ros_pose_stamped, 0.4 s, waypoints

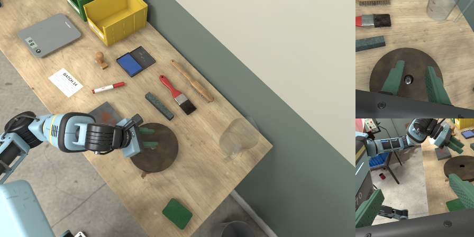R 440 -183 294, -11 93 -36, 99 8 -9, 110. L 616 137 136, 68 -31 -67, -41 -91 0, 36. Camera 429 -24 897, 37 19 -91, 73 -67 15
right_pose: {position: {x: 0.4399, y: -0.1835, z: 0.2943}, orientation: {x: -0.577, y: -0.589, z: -0.354, w: 0.441}}
right_gripper: {position: 0.1100}
left_pose: {position: {x: 0.6165, y: 0.1373, z: 0.1356}, orientation: {x: 0.892, y: -0.194, z: 0.399, w: 0.085}}
left_gripper: {position: 0.0360}

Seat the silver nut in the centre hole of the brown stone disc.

right_pose: {position: {x: 0.4399, y: -0.1835, z: 0.2942}, orientation: {x: -0.577, y: -0.589, z: -0.354, w: 0.441}}
left_pose: {position: {x: 0.6135, y: 0.1382, z: 0.1497}, orientation: {x: 0.892, y: -0.193, z: 0.399, w: 0.086}}
